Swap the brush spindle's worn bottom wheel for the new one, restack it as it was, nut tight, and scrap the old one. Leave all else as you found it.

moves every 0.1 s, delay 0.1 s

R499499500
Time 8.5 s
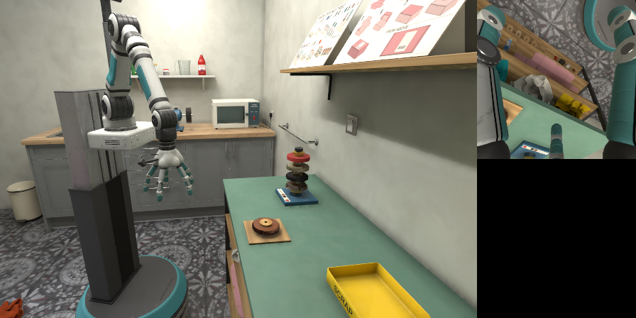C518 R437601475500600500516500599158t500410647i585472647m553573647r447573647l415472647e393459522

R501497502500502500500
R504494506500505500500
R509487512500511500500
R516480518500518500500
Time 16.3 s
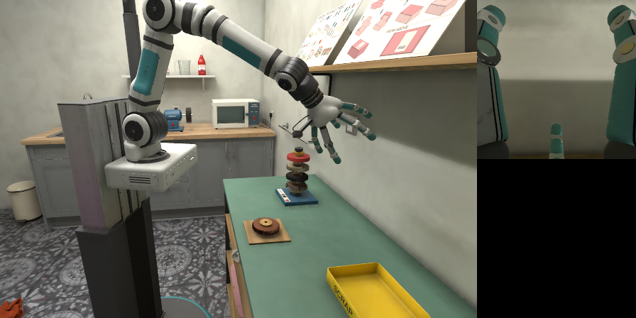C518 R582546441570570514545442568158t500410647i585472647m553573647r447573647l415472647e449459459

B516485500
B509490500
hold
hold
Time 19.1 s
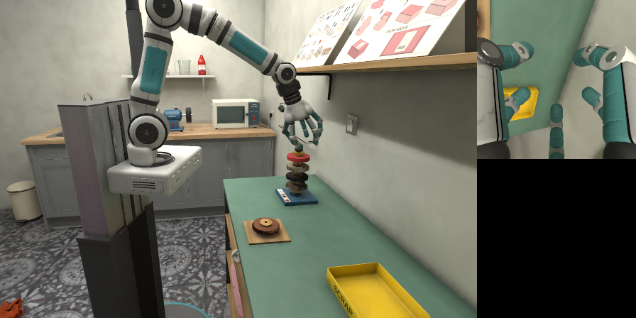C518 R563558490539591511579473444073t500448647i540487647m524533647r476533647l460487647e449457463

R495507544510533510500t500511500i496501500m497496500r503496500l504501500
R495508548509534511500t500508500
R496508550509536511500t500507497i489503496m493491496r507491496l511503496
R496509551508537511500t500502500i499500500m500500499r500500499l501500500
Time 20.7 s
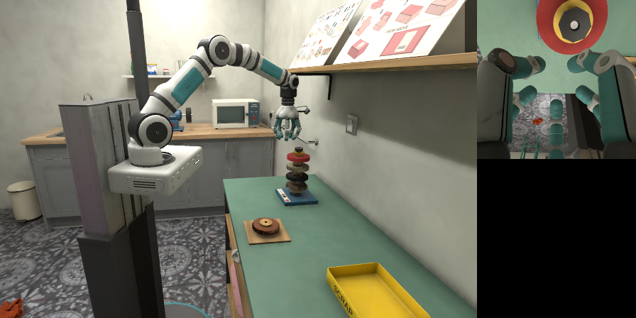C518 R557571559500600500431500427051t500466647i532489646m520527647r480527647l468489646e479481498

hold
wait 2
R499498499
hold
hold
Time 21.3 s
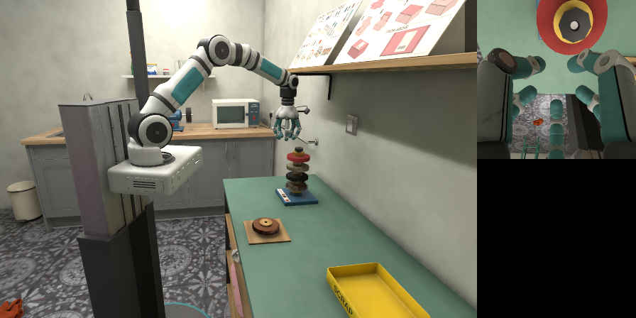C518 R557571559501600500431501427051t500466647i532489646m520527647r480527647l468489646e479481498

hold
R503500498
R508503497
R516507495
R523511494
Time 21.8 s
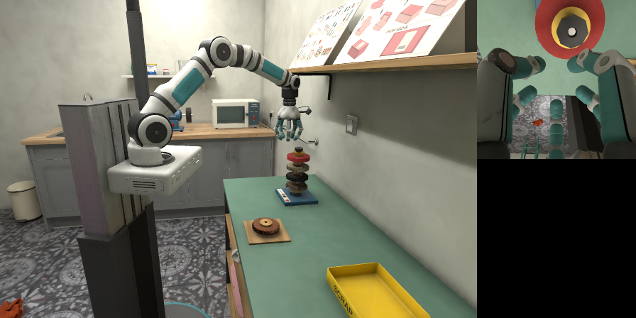C518 R560572558501600500431501427051t500466647i532489646m520527647r480527647l468489646e480482498

R527513494
R527515494
R518516495500500500500
R509517497
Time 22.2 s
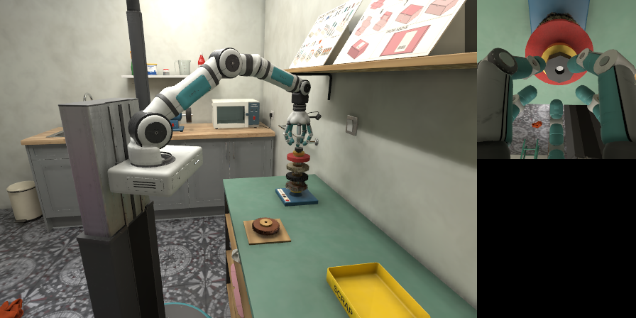C518 R571579556500600500431500427051t500466647i532489646m520527647r480527647l468489646e488491499

R502514498
R499509499
R498503499
hold
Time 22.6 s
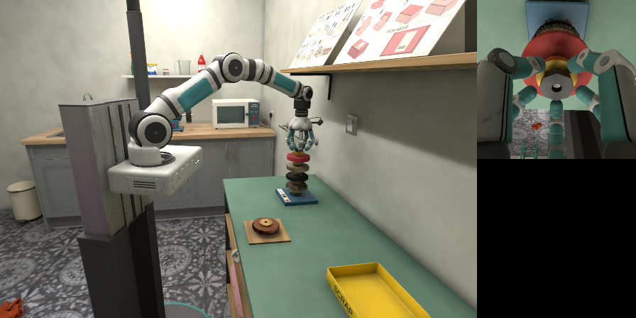C518 R573584556500600500431500427051t500466647i532489646m520527647r480527647l468489646e491495500

hold
R499499499
Rt500502500i500500501m499499500r501499500l500500501
Rt500505500i496501501m497496500r503496500l503501501
Rl504502500
Rt500505500i495502500m497496500r503496500l505502500
Rt500505500i494502500m497496500r503496500l505502500
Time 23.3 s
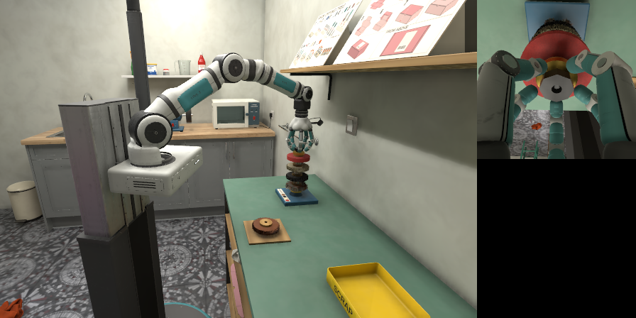C518 R573585556500600500431500427044t500470647i530490647m518524647r482524647l469490647e491495500

Rt500505500i494502500m497496500r501498500l505502500
Rt500505500i494502500m497496500r500500499l505502500
Rt500500499i494502500m500500499l506502500
Rt500504498i494502497m496494497r505494497l506502497
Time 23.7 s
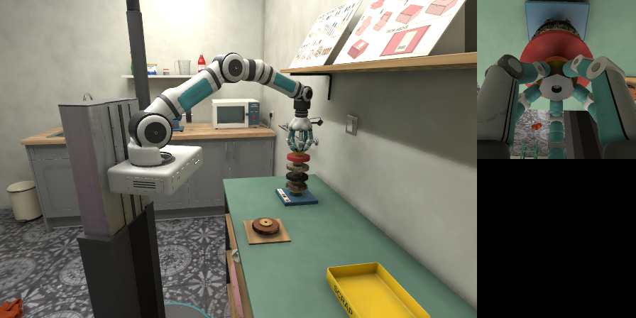C518 R573584556500600500431500427038t500474647i525492648m516522647r483523647l474492647e491495500

Rt500513494i483506491m489484491r512484492l517505491
Rt500521489i473509482m483476483r518475484l527508483
Rt500522487i470510479m481474480r519474481l530509480
Rt500522488r519474482l529509481
Ri471511480m482474481
Ri471511481
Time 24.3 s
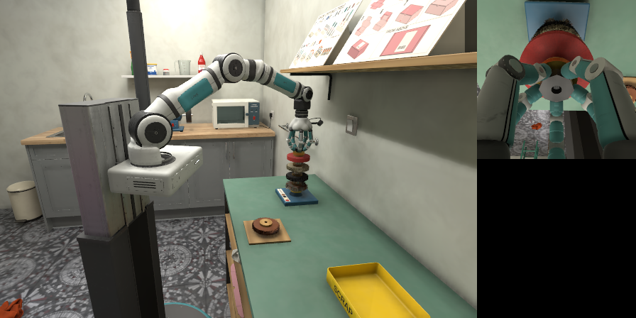C518 R573585556500600500431500427034t500476646i522492646m514520646r484522646l476493646e491495500

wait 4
R498497499
hold
hold
R498497500500492500500
R498497500500483500500
R498497500500475500500
R497497500500468499500i472509481m486472481l529512480
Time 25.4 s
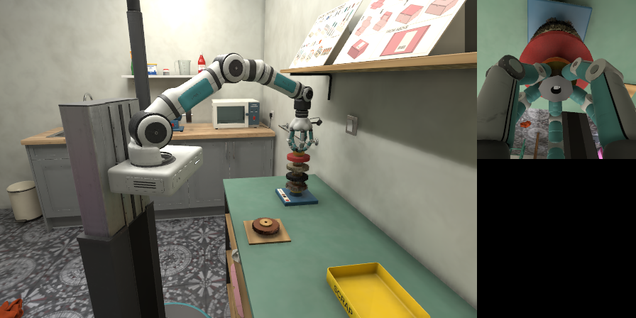C518 R573585556500600500443500418034t500476646i522494646m512522646r482521646l476491646e491495500

R497497500500458499500
R497497500500450500500i472507481l529514480
R497497500500446500500
R497497500500446500500
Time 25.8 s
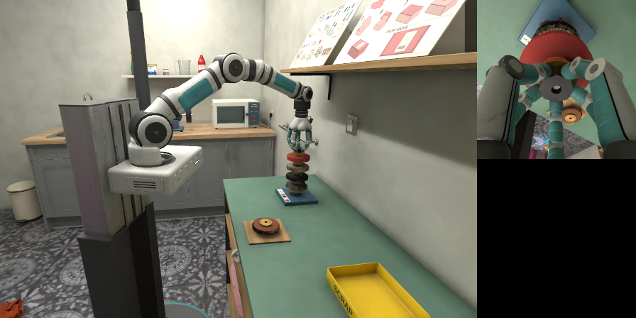C518 R573585556500600500502500400034t500476646i522492646m514520646r484522646l476493646e491495500

R497497500500446499500
R498497500500446499500i472511481l529510481
R498497500500446500500
R498497499500447500500
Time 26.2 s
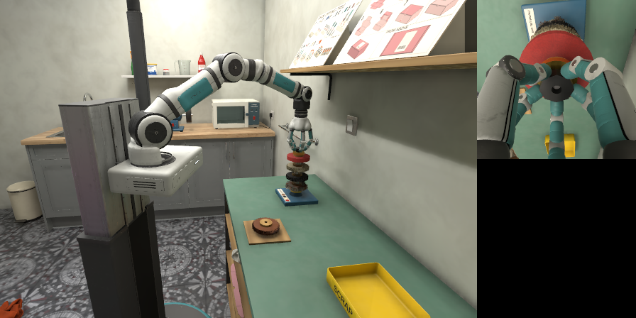C518 R572585556501600500565500424034t500476646i522492646m515520646r485522646l476494646e490495500

R498497499500447500500
R498497499500447500500
R498497499500447500500
R498497499500447500500
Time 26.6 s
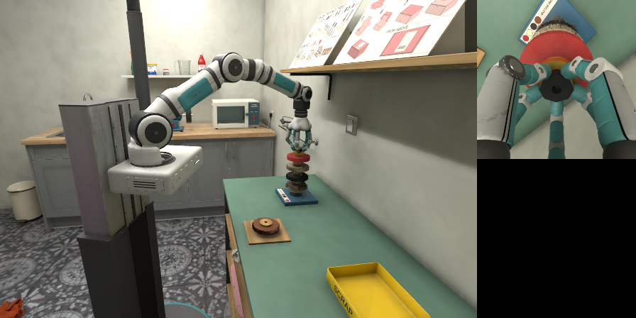C518 R572585556500600500600500501034t500476646i522492646m514520646r484522646l476493646e490495500

R498497499500447500500
R498497499500447500500
R498497499500446500500t500521488i472512481r517473481l530509480
R498497500500446500500
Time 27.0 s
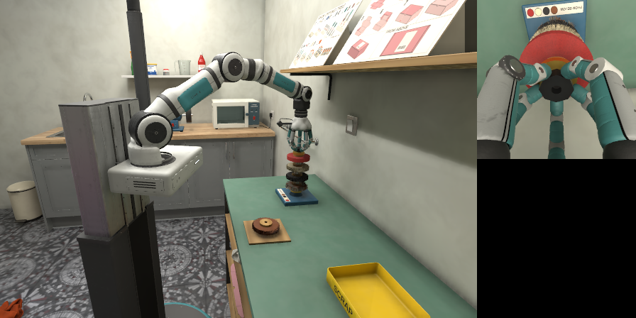C518 R572584556500600500570500571034t500476646i522492646m514520646r484522646l476493646e490494500

R498497500500447500500
R498497499500447500500
R498497499500447500500
R499497500500447500500
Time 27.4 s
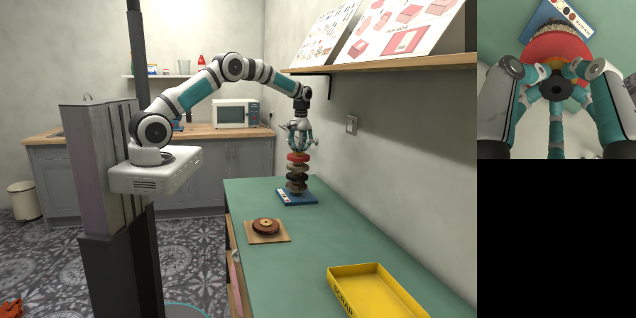C518 R572584556500600500500500600034t500476646i522492646m514520646r484521646l476492646e490494500

R499497500500447500500
R498497500500447500500r518474482l529511480
R498497500500447500500
R498497500500447500500
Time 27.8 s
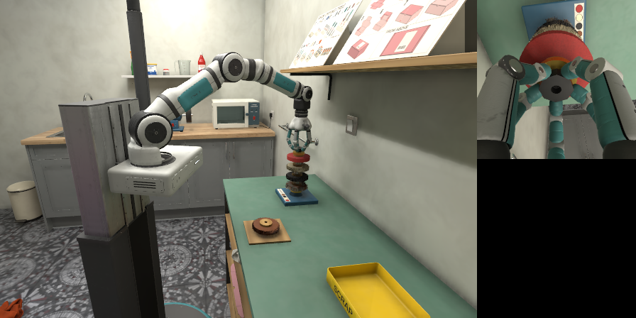C518 R572584556500600500430500571034t500476646i522492646m514520646r484521646l476493646e490495500

R498497500500447500500
R498497500500446500500
R498497500500446500500
R498497500500450500500
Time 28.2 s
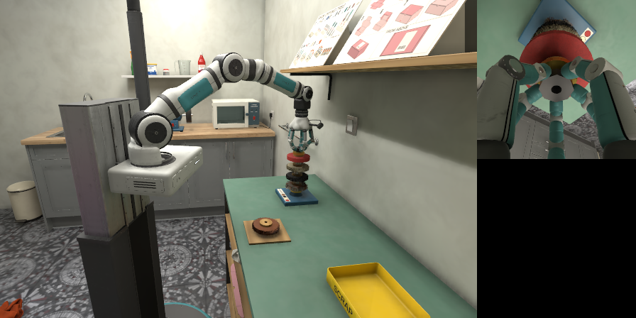C518 R573584556500600500401500511034t500476646i522492646m514520646r484522646l476493646e490495500

R498497500500469500500
R498497500500488500500
hold
hold
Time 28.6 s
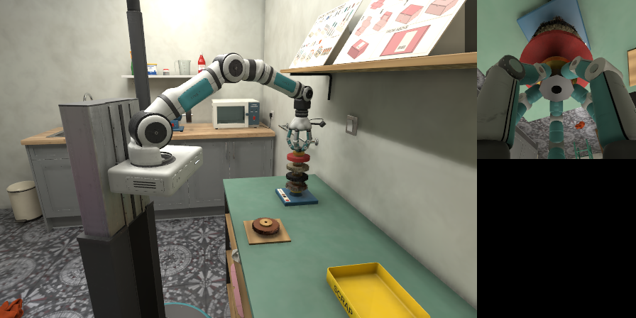C518 R573584556500600500407500463034t500476646i522492646m514520646r484522646l476493646e491495500

R497497500501502499500t500516492i478510487m487479487r514480488l523508487
R497497500501503499500t500506498i492504497m495492497r505493497l508503497
R497497500500504500500t500499500i500501500m499500500r499500500l499500500
R497498500500504500500i500500499m500501500r499500500
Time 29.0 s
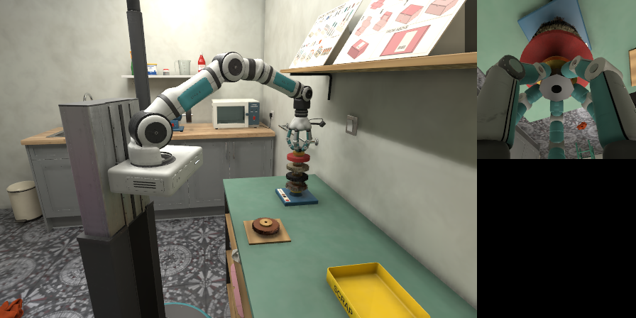C518 R573584556501600500406501465036t500475647i523491647m515520647r484522647l476493647e490494500

R497498500500505500500t500500499i500501499r499500500
R497498499500509500500t500500499i500501499m500501499r499500499l500500499
R498499499500526500500t500498499i501501499m501502499r498502500l497499500
R498499499500543500500t500496499i505500499m502504499r498504500l496498500
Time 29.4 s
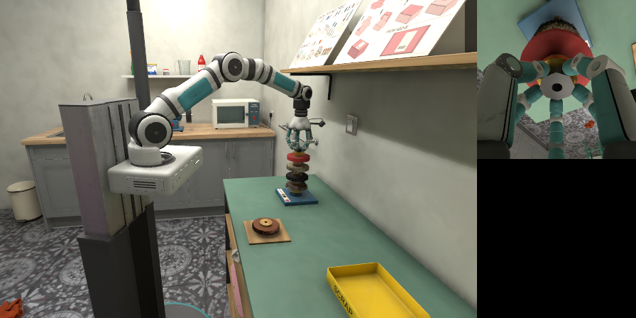C518 R572584556501600500403501476039t500473646i526489648m516522647r483523646l475493646e490494500

R498499499501552500500t500496500i505501498r498503500l496498500
R498499499501554500500i504501499r500501500
R499499498500554500500i501500500
R499499498500553500500m500500501
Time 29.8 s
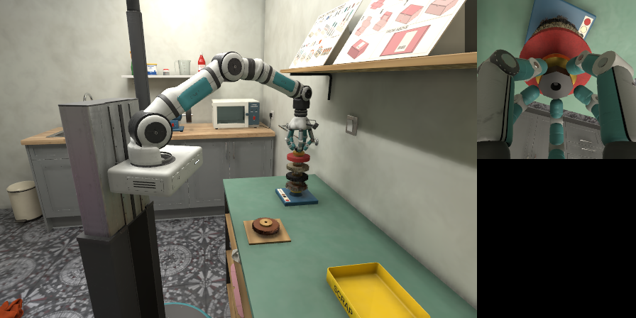C518 R572584556500600500413500549047t500469646i531490646m518525646r481526646l471491646e490494500

R499499499500553500500
R499499499501553500500
R499499499501553500500
R498498499500553500500
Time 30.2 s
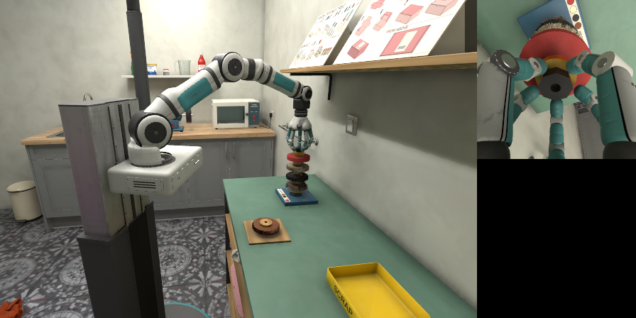C518 R572584556501600500472500596046t500469646i530490646m518525647r482525646l470491646e490494500

R498498499500553500500
R498499499500553500500
R499499499501554500500
R499499499501554500500
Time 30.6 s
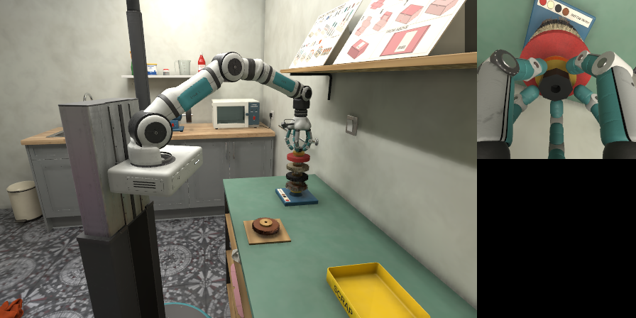C518 R572584556500600500548500588046t500469646i530490646m518525647r482525646l470491646e490494500

R499498499500553500500
R499498499500553500500
R498499499501553500500
R498499499501553500500
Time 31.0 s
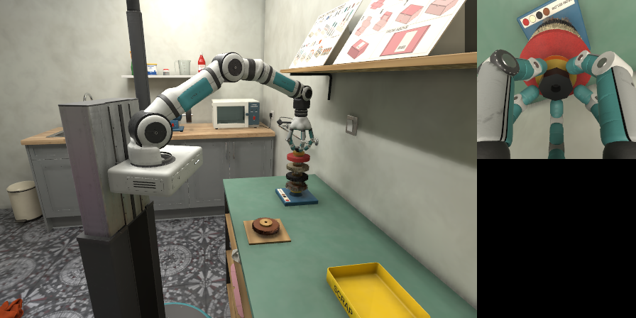C518 R572584556500600500593500537046t500469646i530490646m518525647r482525646l470491646e490495500

R499498499500553500500
R499499499500553500500
R498499499500553500500
R498499499501553500500
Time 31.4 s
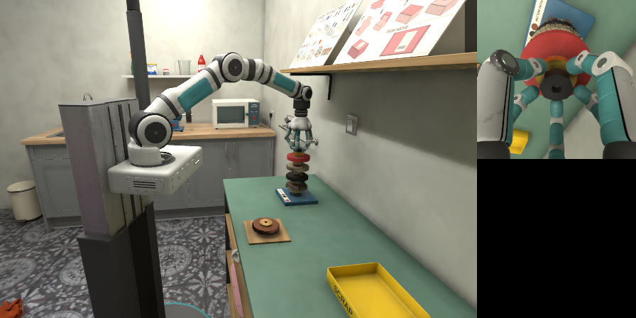C518 R572584556500600500592500461046t500469646i530490646m518525647r482525646l470491646e490495500

R499498499501553500500
R499498498500554500500
R499499499500554500500
R498499499500553500500
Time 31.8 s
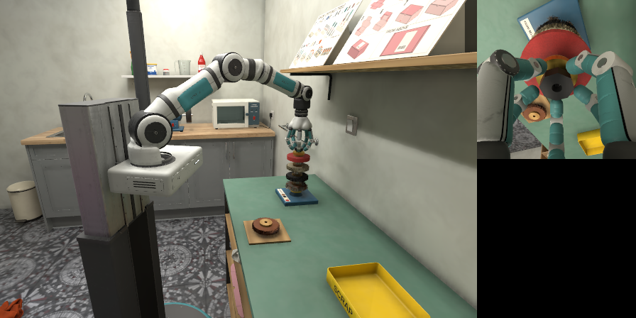C518 R572584556500600500528500404046t500469646i530490646m518525647r482525646l470491646e490495500

R498499499500553500500
R498498499500553500500
R498499499500553500500
R499499499500540499500
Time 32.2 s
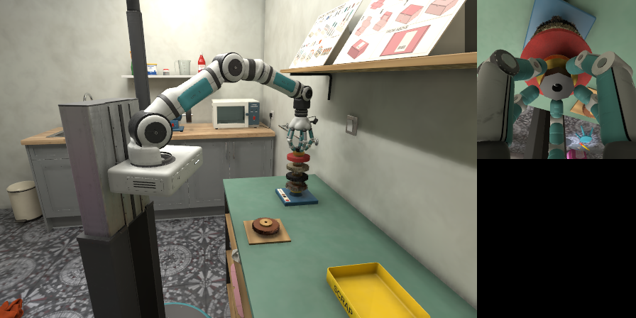C518 R572584556500600500453500412046t500469646i530490646m518525647r482525646l470491646e490495500

R499499499500519499500
hold
hold
R499498499500498500500t500501500i499501500m498498499r501499500l501500500
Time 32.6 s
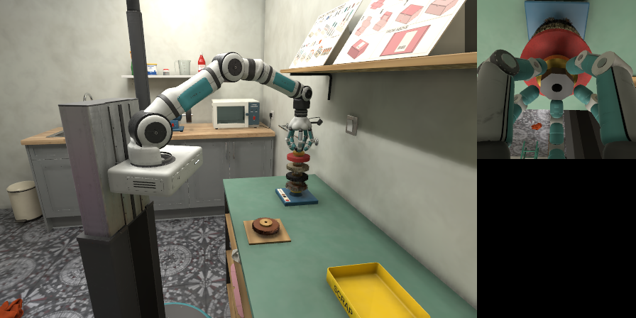C518 R572584556500600500431500428046t500469646i530490646m518525647r482525646l470491646e490495500

R499498499500497500500t500504500i496501500m497495499r502496500l504501500
R499499499500496500500
R498499499500493500500t500504500i496501500m498496500r503496500l504501500
R498499499500476500500t500504500i496501500m500501500r503496500l504501500
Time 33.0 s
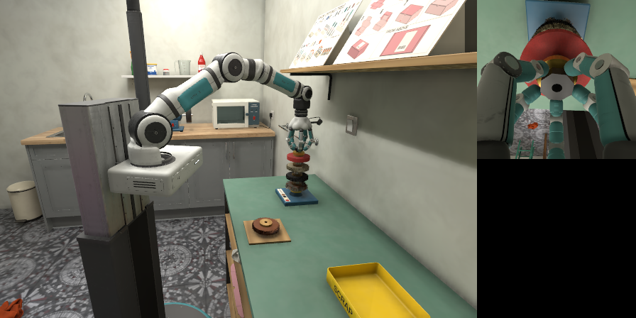C518 R572584556500600500435500424039t500472646i527491646m516522646r483522646l473491646e490495500

R498499499500457500500t500504500i501500500m501501500l504501500
R499499499500448500500t500499500r500501500l502501500
R499499499500447500500t500504498i492502497m496493497r505494497l506502497
R499499499500446500500t500509496i485504494m491487494r510488493l512504494
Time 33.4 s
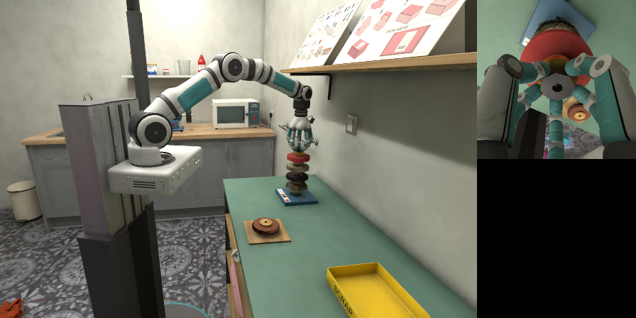C518 R572584556500600500480500402038t500474647i528492647m516523647r484521647l475492647e490495500

R499498499500446500500t500513494i481506491m488484491r514484489l516506491
R499498499500446500500i483506492
R499498499500446500500r514486490
R499498499500446500500l515505492
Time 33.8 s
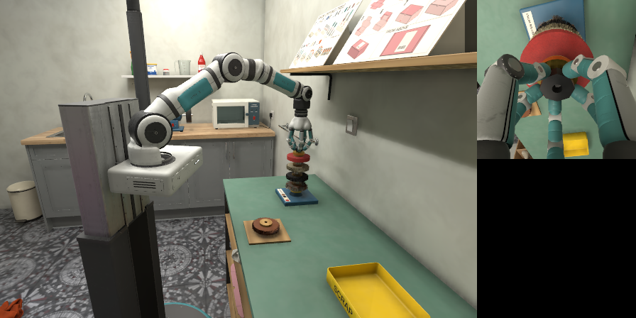C518 R572584556500600500556500417034t500475646i524492646m515521646r483519646l477492646e490495500

R499498499500447500500
R499498499500447500500r515487490
R499498500500446500500
R499498500500446500500
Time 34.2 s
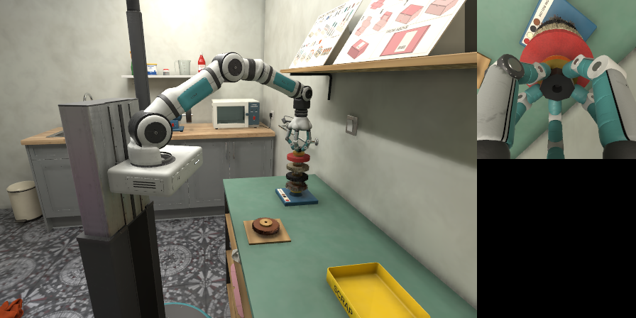C518 R572584556500600500600500490034t500475646i524492646m515521646r483519646l477492646e490495500

R498498500500446500500
R498498500500446500500
R498498500500446500500
R498498500500446500500
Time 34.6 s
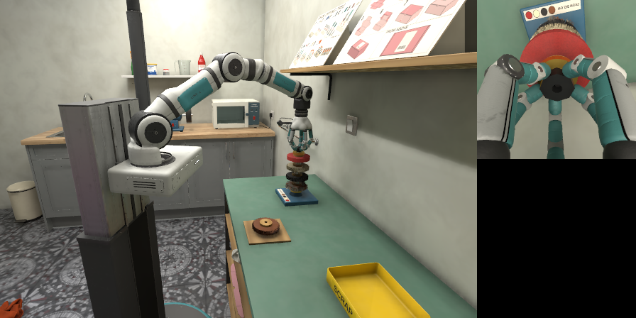C518 R572584556500600500577500564034t500475646i524492646m515521646r483519646l477492646e490495500

R498498500500446500500
R498498500500446500500
R498498500500447500500
R497498500500447500500i485507492m490486492r516487490
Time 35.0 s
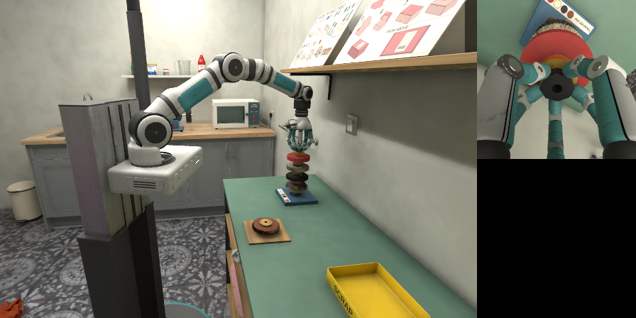C518 R573584556500600500509500600034t500475646i524492646m515521646r484519646l477492646e490495500

R497498500500446500500
R497498500500446500500
R497498500500446499500
R497498499500446499500
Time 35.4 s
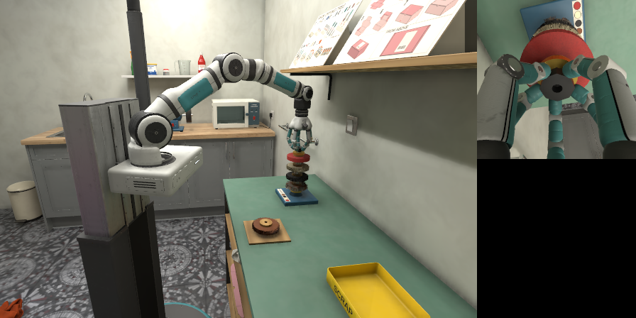C518 R573584556500600500436500577034t500475646i524492646m515521646r484519646l477492646e490495500

R497498499500446500500
R497498499500446500500r516488490
R497498499500446500500
R497498499500447500500
